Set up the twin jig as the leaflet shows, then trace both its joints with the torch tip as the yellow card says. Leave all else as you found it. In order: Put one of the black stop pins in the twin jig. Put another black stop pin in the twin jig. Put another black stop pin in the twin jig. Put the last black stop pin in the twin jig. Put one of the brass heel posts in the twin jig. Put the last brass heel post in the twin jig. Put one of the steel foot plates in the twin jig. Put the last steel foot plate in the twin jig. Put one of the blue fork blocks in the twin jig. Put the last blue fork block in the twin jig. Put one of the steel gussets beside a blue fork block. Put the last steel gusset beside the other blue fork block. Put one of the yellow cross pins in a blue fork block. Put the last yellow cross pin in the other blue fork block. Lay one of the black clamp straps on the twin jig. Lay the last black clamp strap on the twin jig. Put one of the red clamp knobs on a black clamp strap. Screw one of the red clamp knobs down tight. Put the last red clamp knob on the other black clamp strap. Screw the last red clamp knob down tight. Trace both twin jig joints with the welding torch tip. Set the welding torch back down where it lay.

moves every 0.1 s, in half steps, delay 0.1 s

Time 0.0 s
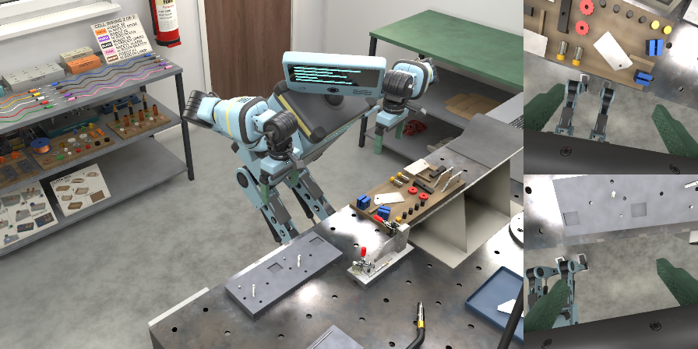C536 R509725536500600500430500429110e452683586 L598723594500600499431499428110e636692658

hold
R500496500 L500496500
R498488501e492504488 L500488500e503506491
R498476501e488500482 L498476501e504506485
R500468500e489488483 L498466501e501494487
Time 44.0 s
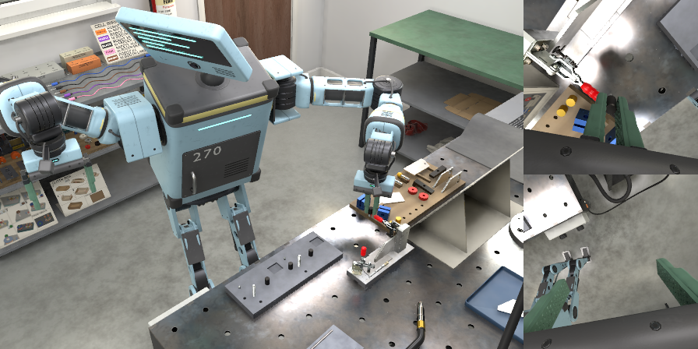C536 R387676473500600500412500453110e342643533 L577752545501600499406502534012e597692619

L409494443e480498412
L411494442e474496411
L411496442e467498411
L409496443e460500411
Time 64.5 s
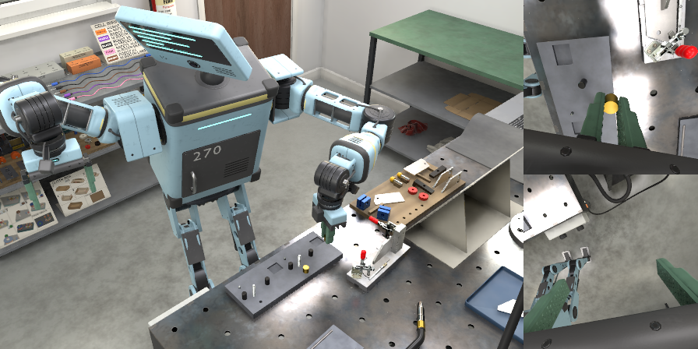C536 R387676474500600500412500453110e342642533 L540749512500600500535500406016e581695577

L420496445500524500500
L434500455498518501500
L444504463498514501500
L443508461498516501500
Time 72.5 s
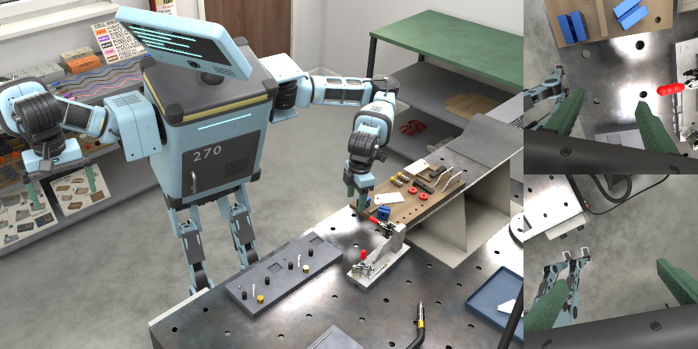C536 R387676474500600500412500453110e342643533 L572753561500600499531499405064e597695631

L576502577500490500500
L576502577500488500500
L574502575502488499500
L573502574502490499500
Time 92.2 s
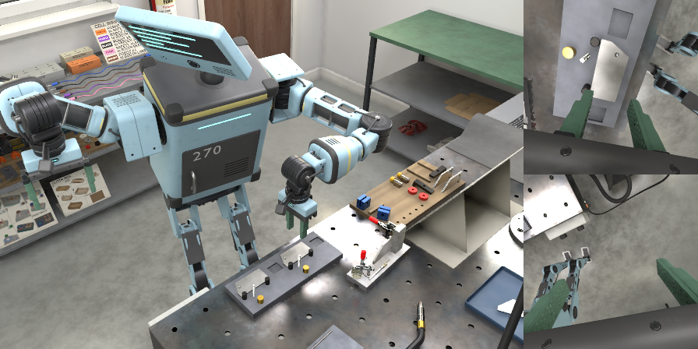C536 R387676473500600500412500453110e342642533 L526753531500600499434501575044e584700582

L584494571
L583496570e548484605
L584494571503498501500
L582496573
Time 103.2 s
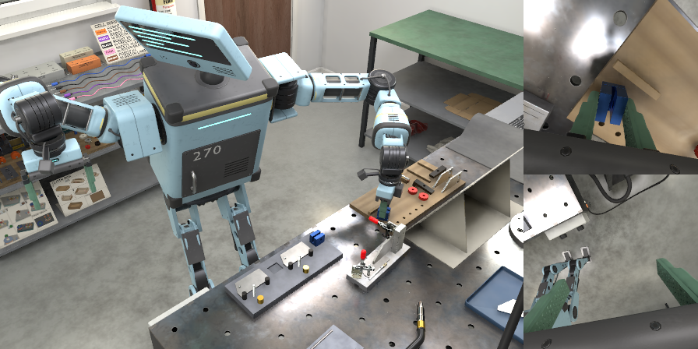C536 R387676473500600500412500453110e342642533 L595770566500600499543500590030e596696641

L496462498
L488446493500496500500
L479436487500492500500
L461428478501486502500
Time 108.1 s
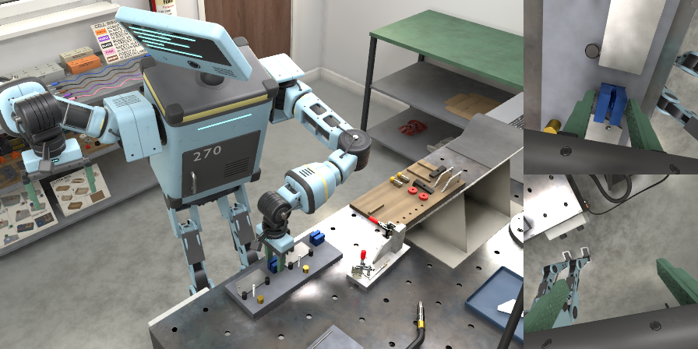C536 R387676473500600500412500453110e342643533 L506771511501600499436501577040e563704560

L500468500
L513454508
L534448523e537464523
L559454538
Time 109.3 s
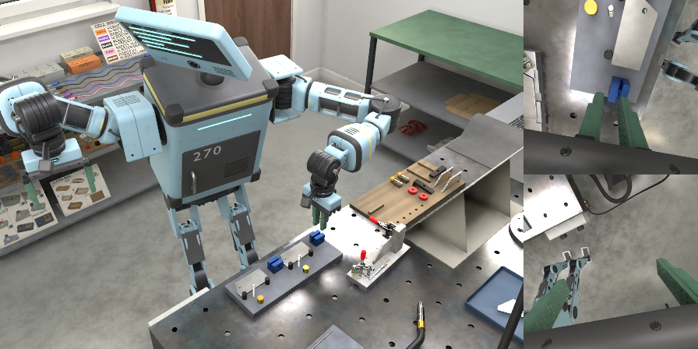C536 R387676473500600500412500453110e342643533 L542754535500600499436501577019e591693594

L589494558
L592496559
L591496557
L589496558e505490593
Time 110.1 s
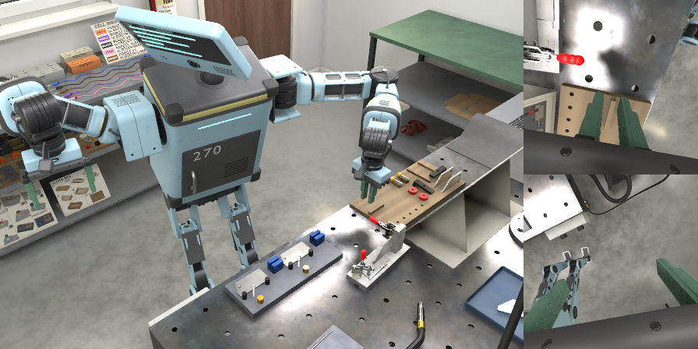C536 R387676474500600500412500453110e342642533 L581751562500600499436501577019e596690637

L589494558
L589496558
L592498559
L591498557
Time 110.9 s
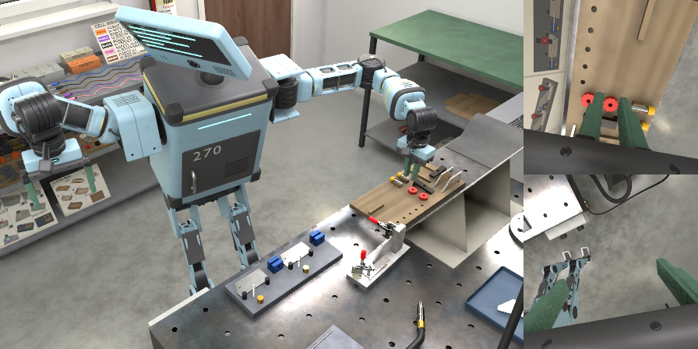C536 R387676474500600500412500453110e342642533 L621750589500600499436500577019e590689660

L589510558
L589512558
L591510557
L587514555
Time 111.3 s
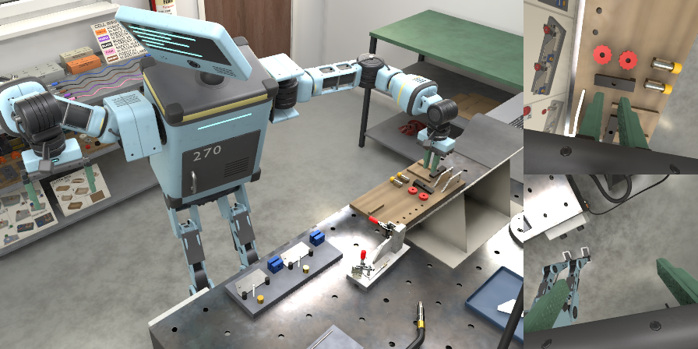C536 R387676474500600500412500453110e342642533 L640752602500600499436500577019e590689660

L579520550
L561526536
L531532518
L511528505
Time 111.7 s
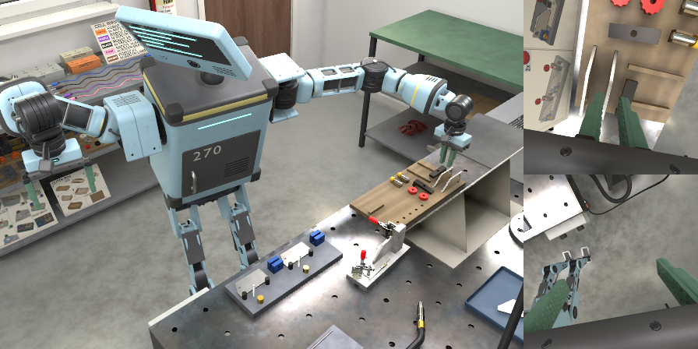C536 R387676474500600500412500453110e342642533 L657756614500600499436500577019e592691654

hold
hold
hold
hold
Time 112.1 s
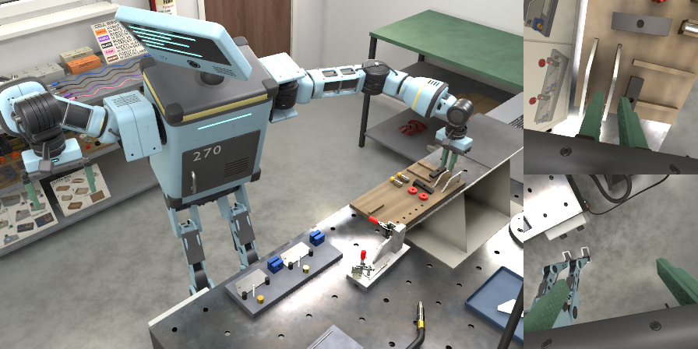C536 R387676474500600500412500453110e342642533 L658760614500600499436501577019e593692653

L500516500
L500532500
L500538500
L502536499
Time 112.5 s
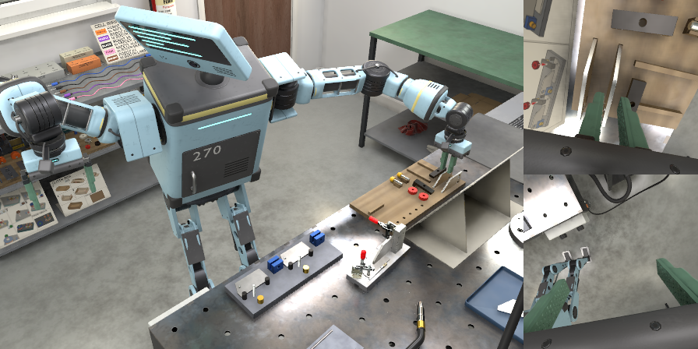C536 R387676473500600500412500453110e342642533 L658764615500600500436500577019e593692653

L499528498
L499516498
hold
hold
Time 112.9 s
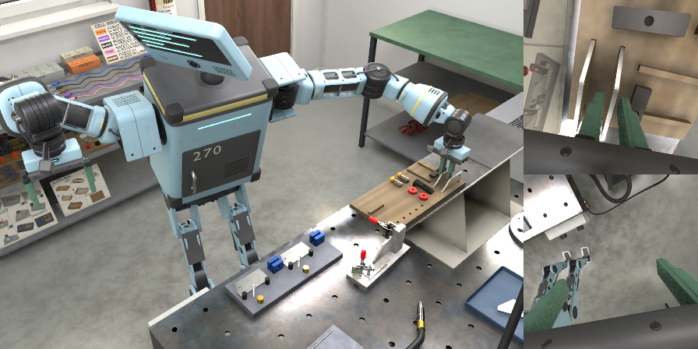C536 R387676473500600500412500453110e342642533 L658769614500600500436501577019e593694651

L500500500502500499481
hold
hold
hold
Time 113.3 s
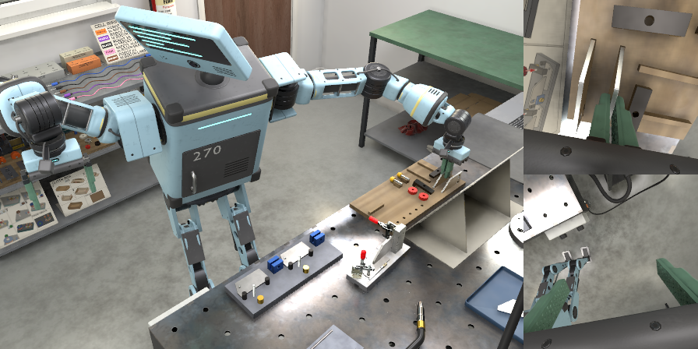C536 R387676473500600500412500453110e342642533 L658769614501600500436500577004e593694651

L500496500
L500480500
L500460500
L500444500
L499434498
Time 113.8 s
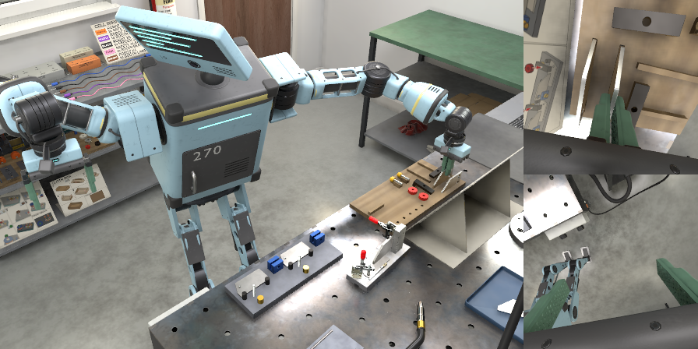C536 R387676473500600500412500453110e342642533 L658765614501600500436500577004e593693652

L488434493
L473440485
L450456468
L428470454501500502500
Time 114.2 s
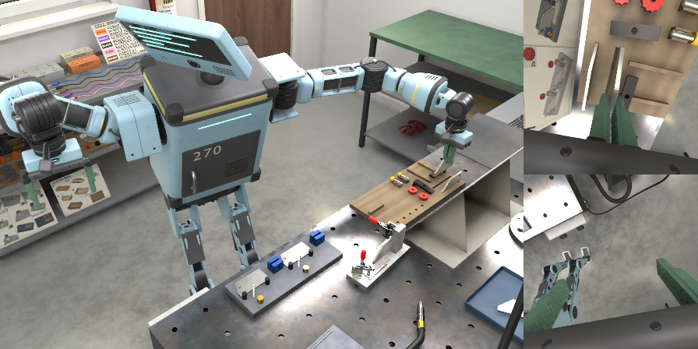C536 R387676474500600500412500453110e342642533 L655751613501600500436500577004e592690656

L417478447501500504500
L413482445501500504500
L410484445
L411482446502500503500
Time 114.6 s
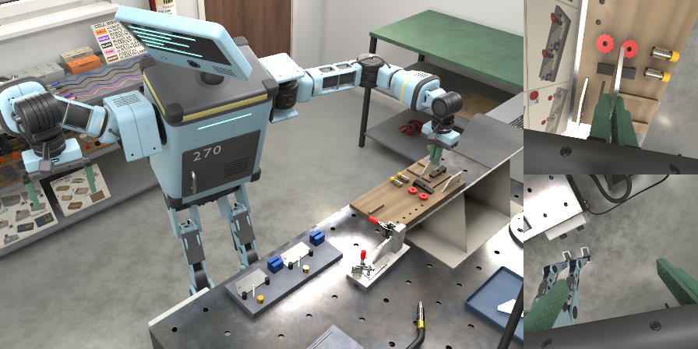C536 R387676473500600500412500453110e342642533 L639746601500600501436499577004e590689660

L411486446
L409490443501500504500
L410494445501500504500
L412494444502500503500
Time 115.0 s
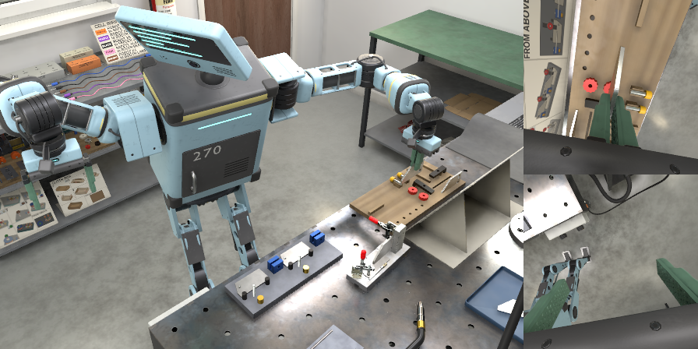C536 R387676474500600500412500453110e342642533 L619743589498600502436497577004e591689659

L412492444502500503500
L410492445e514500457
L410492445501500504500
L412492444
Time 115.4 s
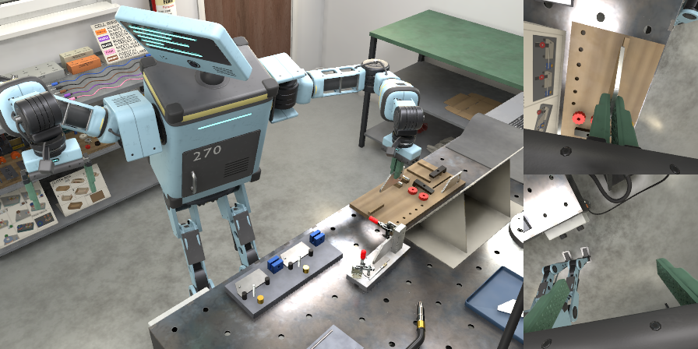C536 R387676473500600500412500453110e342642533 L600742576497600503436495577004e594690651

L411496446502500503500
L410496445
L412498444501500502500e508500422
L412498444502500503500
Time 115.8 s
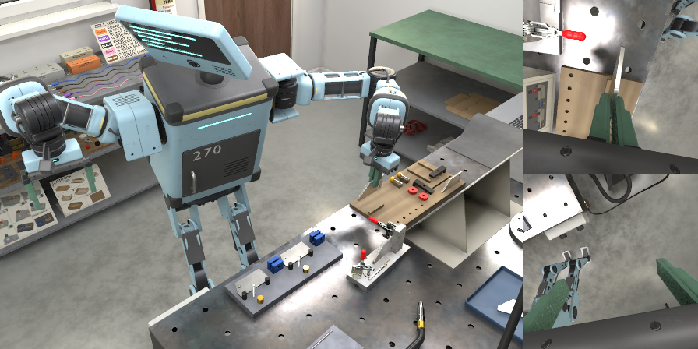C536 R387676473500600500412500453110e342642533 L581740564495600504436493577004e597691637

L413502445
L411508446499500503500
L411514446499500503500
L414520447502500503500e482510409
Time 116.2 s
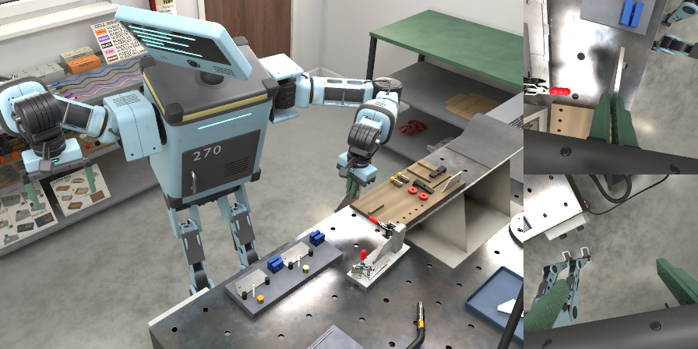C536 R387676473500600500412500453110e342642533 L561741551493600505436492577004e597692618

L414526447e478510409
L416526446
L424530452499500503500
L436534461
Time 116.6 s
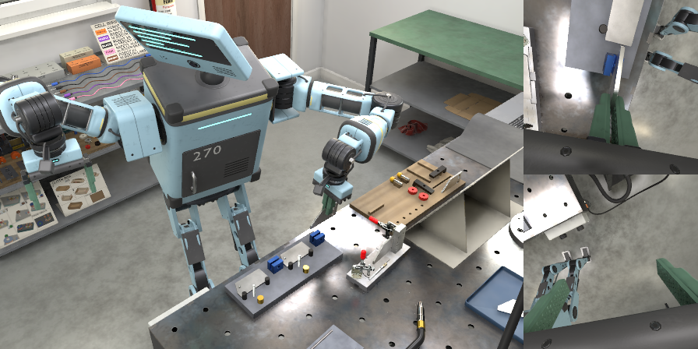C536 R387676473500600500412500453110e342642533 L543747539492599507436490576004e592695598

L460536476501500502500
L486532490
L499518498
L500506500
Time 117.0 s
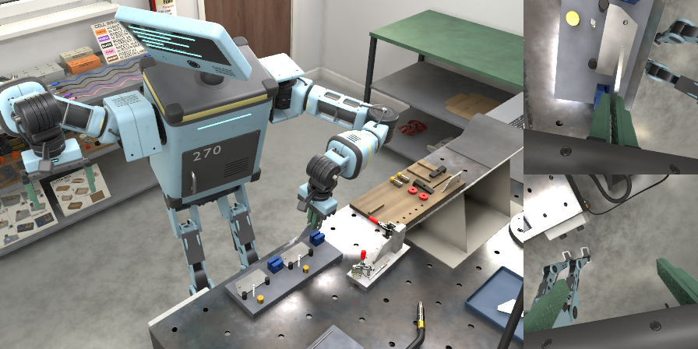C536 R387676473500600500412500453110e342642533 L533754533491599507436488576004e587700588

hold
hold
L500506500
L500512500
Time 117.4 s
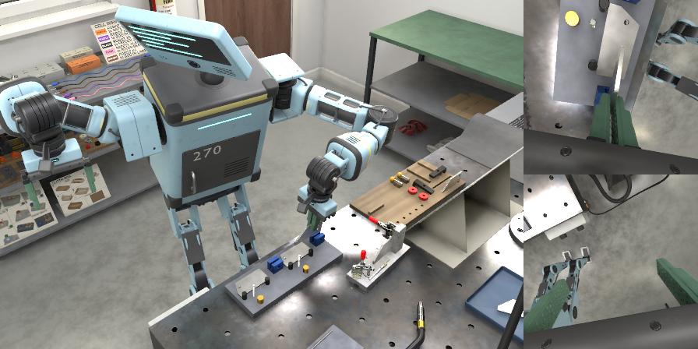C536 R387676473500600500412500453110e342642533 L533755533491599507436489576004e587701588

L500512500
L502508499
L503504498
L503504498497500499500
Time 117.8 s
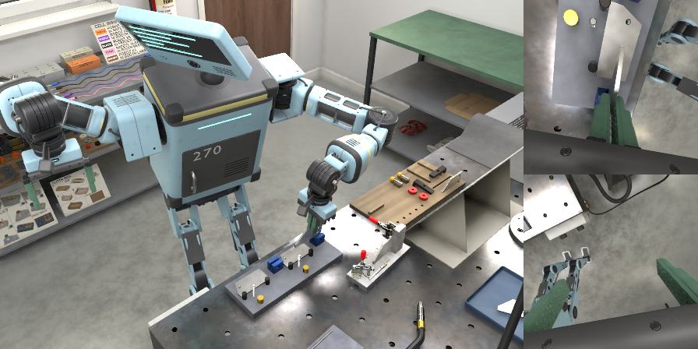C536 R387676474500600500412500453110e342642533 L533758533491599507436488576004e587702588

L500506500493500493500
L497508502488500486500
L495514503489502488500
L495520503494500492500e498500497
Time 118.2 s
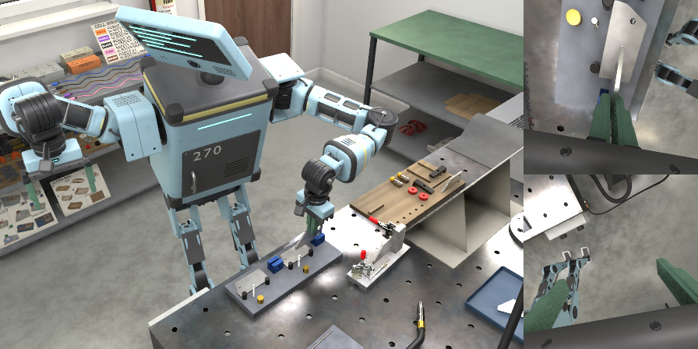C536 R387676473500600500412500453110e342642533 L533760533497600501436497577004e587702588

L497520502497500495500
L500514500
L500510500
L500506500
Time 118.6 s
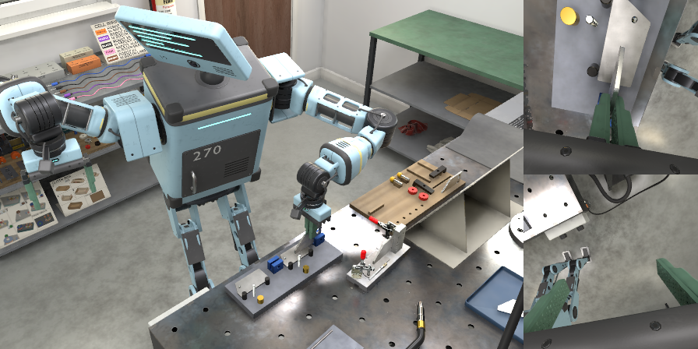C536 R387676473500600500412500453110e342642533 L533764533500600499436501577004e587703588

hold
hold
L500502500500500500511
hold
hold
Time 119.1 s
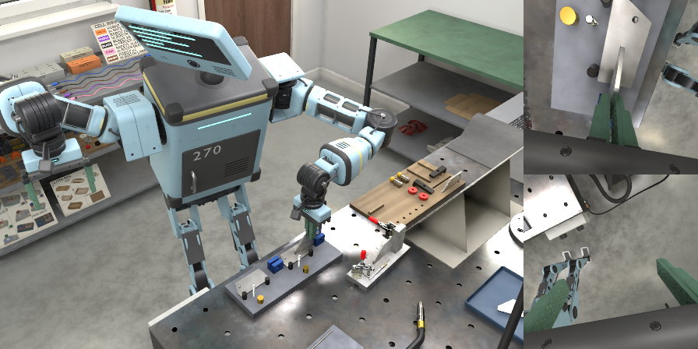C536 R387676473500600500412500453110e342642533 L533764533500600499436501577010e586703588

hold
L500496500
L500480500
L504460502
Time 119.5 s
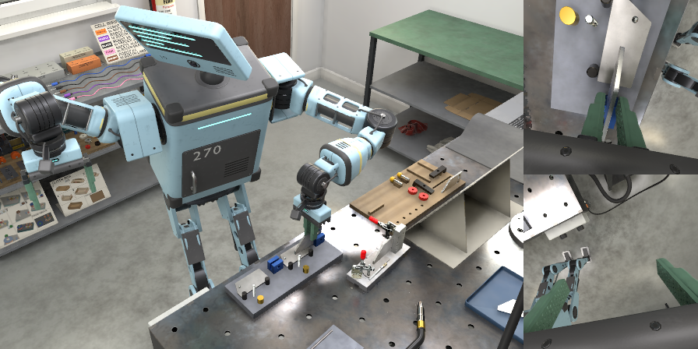C536 R387676473500600500412500453110e342642533 L533764533500600499436501577015e586703588

L524448515
L549446527
L574460539
L590474548500500500504
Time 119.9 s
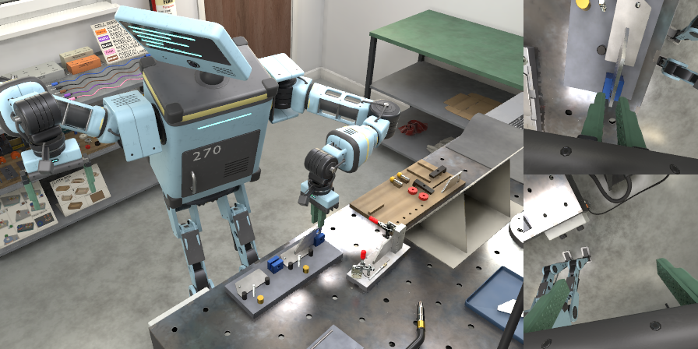C536 R387676473500600500412500453110e342642533 L540753537500600499436501577015e590698593

L595482552
L595482552e523478600
L595486552
L594490550
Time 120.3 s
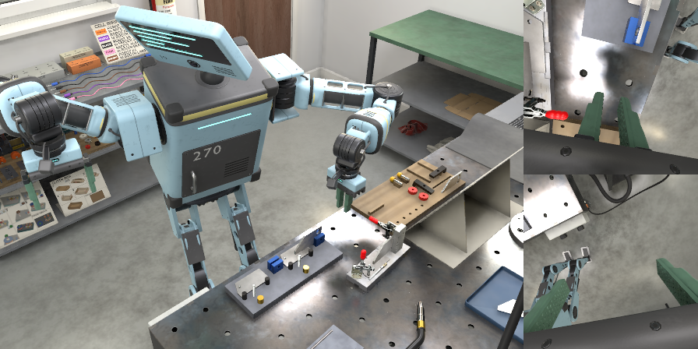C536 R387676473500600500412500453110e342642533 L561749549500600499436501577019e596694615

L597496551
L597498551
L598500553
L598500553
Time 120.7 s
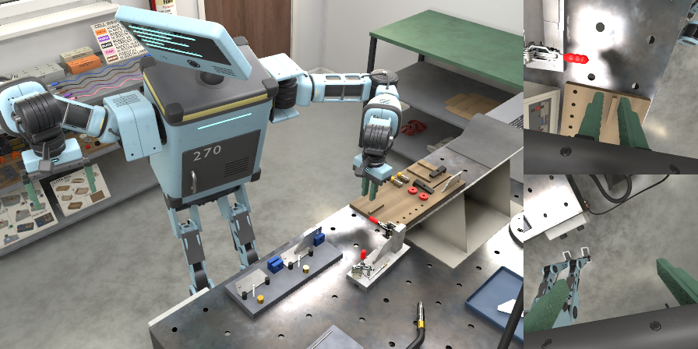C536 R387676474500600500412500453110e342642533 L582748561500600499436501577019e597692635

L598500553
L595502552
L597502551
L597500551
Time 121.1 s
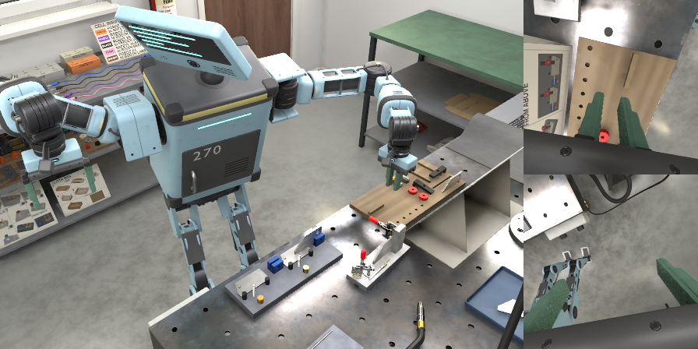C536 R387676474500600500412500453110e342642533 L603748573500600499436501577019e594691649

L595500552
L595500552
L598502553
L598506553
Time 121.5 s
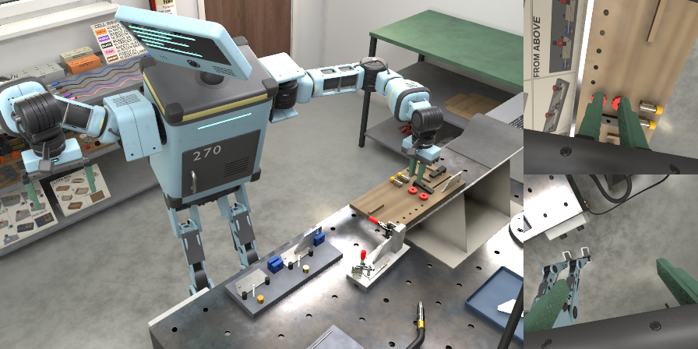C536 R387676474500600500412500453110e342642533 L624748585500600499436501577019e592690655

L595512552
L596516549
L594520548502500499500
L593522549e511506466
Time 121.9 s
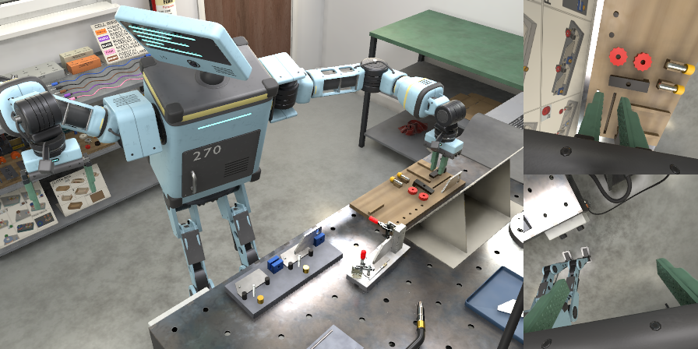C536 R387676474500600500412500453110e342642533 L645751597500600499436501577019e592690654

L588524545e511504459
L577526540
L549532523
L520534508
